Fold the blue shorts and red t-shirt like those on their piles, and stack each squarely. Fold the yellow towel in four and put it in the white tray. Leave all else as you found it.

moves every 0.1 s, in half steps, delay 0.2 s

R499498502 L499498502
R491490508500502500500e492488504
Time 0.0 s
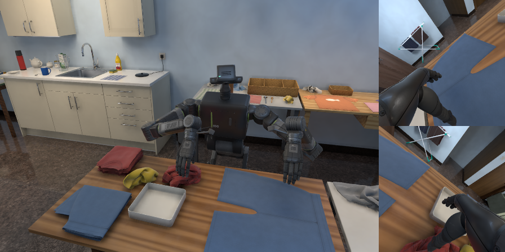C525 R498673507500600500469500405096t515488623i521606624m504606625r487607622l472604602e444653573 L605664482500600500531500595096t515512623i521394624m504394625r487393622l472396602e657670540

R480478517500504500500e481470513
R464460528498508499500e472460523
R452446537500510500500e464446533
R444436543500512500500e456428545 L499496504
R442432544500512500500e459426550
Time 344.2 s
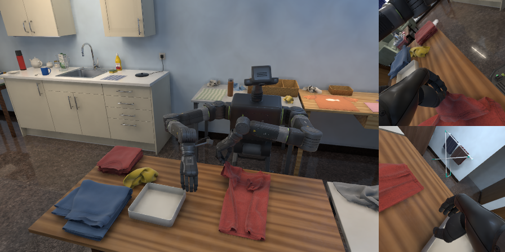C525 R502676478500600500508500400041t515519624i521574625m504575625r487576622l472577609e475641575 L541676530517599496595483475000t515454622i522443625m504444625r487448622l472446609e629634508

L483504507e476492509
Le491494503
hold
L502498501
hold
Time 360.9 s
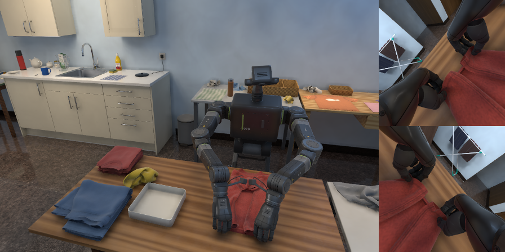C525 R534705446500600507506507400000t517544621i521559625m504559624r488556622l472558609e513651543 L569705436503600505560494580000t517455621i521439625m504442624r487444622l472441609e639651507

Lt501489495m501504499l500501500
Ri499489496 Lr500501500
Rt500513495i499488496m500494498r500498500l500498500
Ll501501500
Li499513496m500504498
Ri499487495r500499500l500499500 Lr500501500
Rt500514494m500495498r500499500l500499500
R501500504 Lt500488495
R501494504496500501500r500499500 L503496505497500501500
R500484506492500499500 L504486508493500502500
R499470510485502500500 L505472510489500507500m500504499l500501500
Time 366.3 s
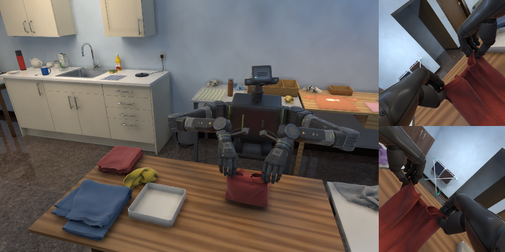C525 R543660478502595469505469405000t517545622i521559626m503556624r488551622l472554609e481637566 L579660467481595475557531576000t517454622i522439627m505446624r487449622l473447609e679637510

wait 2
B495500500
B482500500
B467500500
B453501500
B445501500
B442501499
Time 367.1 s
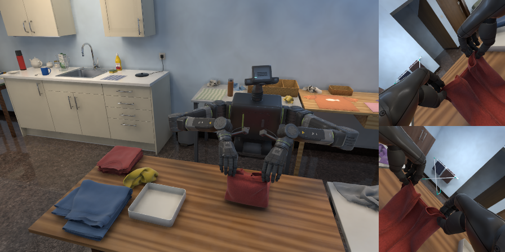C525 R546661486502595469505469405000t517545622i521559626m503556624r488551622l472554609e484637578 L581661475481595476557530576000t517454622i522439627m505446624r487449622l473447609e683636522

B445501499
B452501500
B465500500
B480500500
hold
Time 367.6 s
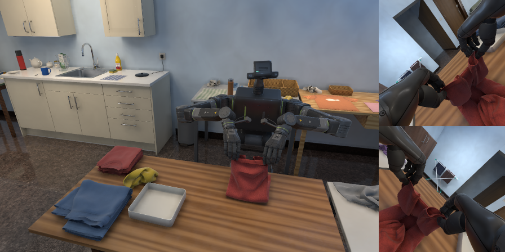C525 R554660513502595469505469405000t517545622i521559626m503556624r488551622l472554609e493638603 L590660502481595475557531576000t517454622i522439627m505446624r487449622l473447609e690637547

hold
hold
hold
hold
hold
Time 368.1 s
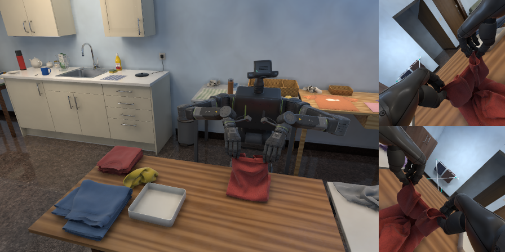C525 R555661515502595470505469405000t517545622i521559626m503556624r488551622l472554609e493638604 L590661504481595476557530576000t517454622i522439627m505446624r487449622l473447609e691637548

hold
hold
hold
hold
hold
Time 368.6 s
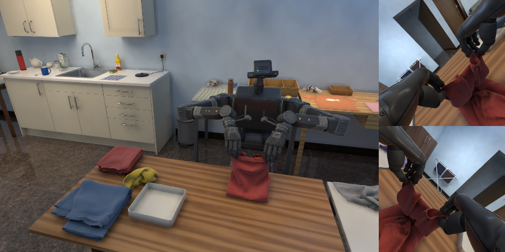C525 R555660516502595469505469405000t517545622i521559626m503556624r488551622l472554609e493637604 L590660505481595476557531576000t517454622i522439627m505446624r487449622l473447609e691637548

hold
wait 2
R503506511498500499500 L505506512497500501500
R507516523496500501500 L509516524495500503500
R513530538492500499500 L515530538494500505500
R517538547489500501500 L517538547492500506500
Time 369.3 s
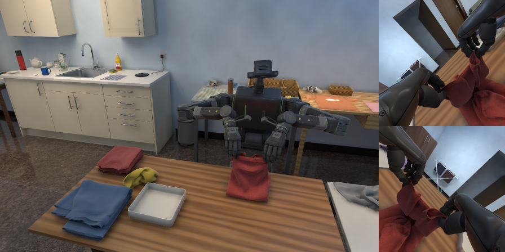C525 R555661517502595468505468405000t517545622i521559626m503556624r488551622l472554609e492639605 L591661506481595474557532576000t517454622i522439627m505446624r487449622l473447609e692638549

R517546554487500500500 L519544552491500508500
R517546552487500500500 L519546552489500507500
R516550549490500499500 L518548550492500506500t501486494
R515552545492500499500e493534517 L515550547492500506500
R513554544492500499500 L514554542494500505500
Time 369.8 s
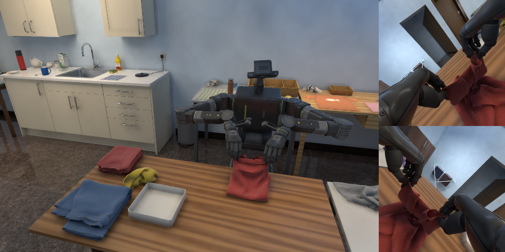C525 R559672528502591459505459409000t517545622i521559626m503556624r488551622l472554609e489648610 L595672517476591467555541573000t517454622i522439627m505446624r487449622l473447609e700647552

R512552542494500500500 L512554542494500505500e517534514
R510544535494500498500 L510544535495500503500
R507532525496500499500 L507532525497500503500
R504516514 L504516514
hold
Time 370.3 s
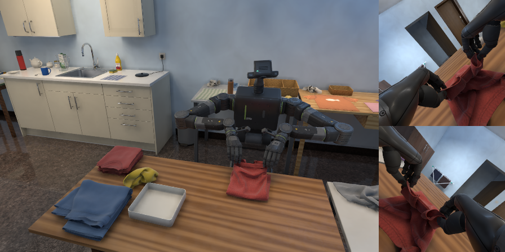C525 R562684537503589454504454412000t517545622i521559626m503556624r488551622l472554609e487657614 L598684526472589463553546571000t517454622i522439627m505446624r487449622l473447609e704655556

hold
hold
hold
R501504504 L501504504
R502514507497500501500 L502512507497500501500
R503524511 L503524509
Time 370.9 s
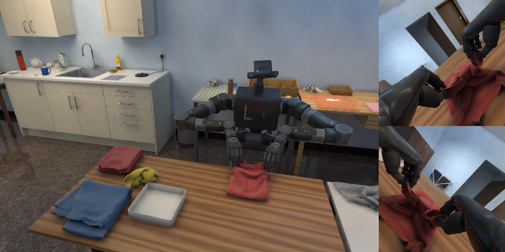C525 R563686538503588453504453412000t517545622i521559626m503556624r488551622l472554609e487657615 L598686527472588463553547571000t517454622i522439627m505446624r487449622l473447609e704656556

R505530512498500499500 L505530510
R507534513498500499500 L507534513497500501500
R507536513e502520507 L507534513
R505536512e502516507 L505534512500500500500
R501534509 L503534509
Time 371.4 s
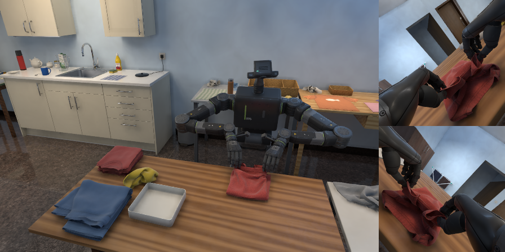C525 R564694541502588452505452412000t517545622i521559626m503556624r488551622l472554609e488663616 L599694530471587461552549570000t517454622i522439627m505446624r487449622l473447609e706662558

R502530507502500501500 L502530507503500499500
R501520504 L501522504
R501508503502500501500
hold
hold
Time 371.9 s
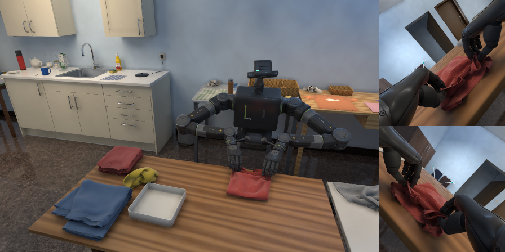C525 R564700542502588453505453412000t517545622i521559626m503556624r488551622l472554609e489666617 L600701531472588462553547571000t517454622i522439627m505446624r487449622l473447609e706665560

hold
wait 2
R499496502506500500500t500511495i499487495m501496498r500501500l500501500 L501496503506500495500t501488495i499515495m500503499r500499500l500499500
R501492504515500500500t499503499i500492498m501499500r500504500l500504500 L501492504512500489500t499497499i499510497m499500500r500496500l500497500
R501488504521500500500t498488502i500503499m500508501r500511500l500512500 L501488504516500488500t498512502i499499498m500491501r500492499l500490500e487468481
R501488504518500502500t498481503i500510500m500512501r500515500l500515500 L501490504516500488500t498520503i499493499m500486501r501488500l500487500
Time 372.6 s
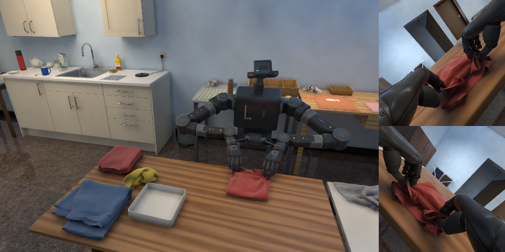C525 R564700542502590457505457410000t517545622i521559626m504556625r488552622l472555609e489664616 L600700531474590466554543572000t517454622i522439627m504446624r487448622l473446609e705663559

R501492504512500502500t498479502i500512499m500513500r500511500 L501492503t499522502i499491499m500486501r501491500l500490500
Rt500488501i500508500m500507500r500508500l500507500 Lt500513501i500492500m500492500r500490501l500492500
Rt500496500m500502500 Lt500504500i500497500m500498500l500495500
L501498503l500496500
Rt500501500 Li500501500r500498500
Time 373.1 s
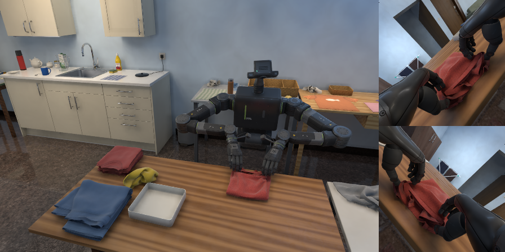C525 R564699543501594466505466406030t515524624i521569625m504569625r487568622l472570609e489661614 L600699532479594472556535575030t515476624i521431625m504431625r488433622l472431609e704659556

hold
hold
R499488504506500500500t500499500i500501500m500501500r500502500l500502500 L502488501506500495500t500501500i500498500m500498500r500498500l500498500
R496478505513500500500t500497500i500503500m500503500r500504500l500504500 L506478502511500491500t500502500i500497500m500497500r500497500l500497500
R491464503521500500500t500496500i500504500m500504500r500505500l500505500 L509464499517500486500t500504500i500495500m500495500r500496500l500495500
R484458503527500502500t500497500r500502500l500503500e495444488 L514458496522500484500t500502500i500498500m500498500r500498500l500498500
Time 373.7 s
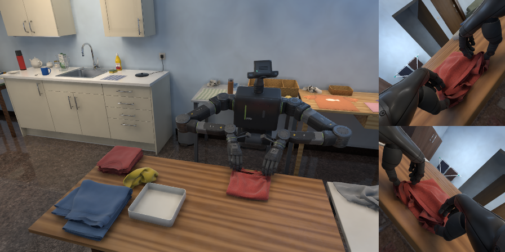C525 R564697543501595469505469405031t515524624i521570625m504570625r487571622l472572609e489659613 L601697532482595476557530576030t515476624i521430625m504430625r488430622l472428609e703657556

R475450500525500502500t500497500i500503500m500503500r500503500l501503500 L521450486519500485500t500504500i500497500m500497500r500497500l500497500
R463448497518500502500t500497500m500503500 L528446477514500490500
R454448494513500500500t500497500i500503500m500503500r500503500l500503500 L535446469509500492500t500504500i500497500m500497500r500497500l500497500
R451448491510500501500t500497500l500502500 L536448465508500494500t500502500
R457456491508500501500m500502500 L531456468506500495500t500502500i500498500m500498500r500498500l500498500
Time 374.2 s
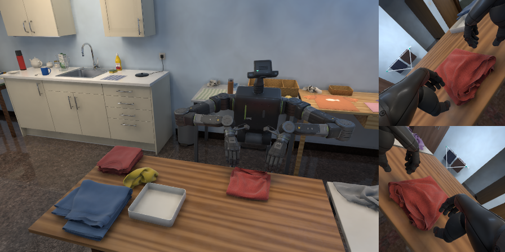C525 R557686543501599487505487401040t515519624i521574625m504575625r487575622l473577609e486647614 L607686528492599489559513579040t515481624i521426625m504426625r488425622l472423609e705646555

R469466492506500500500m500501500r500501500l500501500 L522466476505500497500
R482480496 L512482487
L505492497
hold
hold
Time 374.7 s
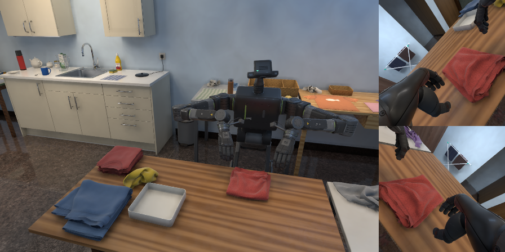C525 R550679542501600491505491401044t515517624i521576625m504576625r487577622l472579609e484643617 L612679523494600493560509580043t515482624i521424625m504424625r488424622l472422609e708642557

hold
R508506502500498500500t500499500i500501500m500501500r500501500l500501500 L496506507498502499500t500501500i500499500m500499500r500499500l500499500
R518516504500494500500t500497500i500503500m500503500r500503500l500503500 L487516515500506500500t500503500i500498500m500498500r500498500l500498500e493500496
R528526505500488500500 L478526524500510500500i500497500m500497500r500497500l500497500
R536532505499486502500 L472532529500514500500
R540536506500484500500t500497500i500503500m500503500r500503500l500503500 L471536533500514500500t501503500i500496500m500497500r500496500l500496500
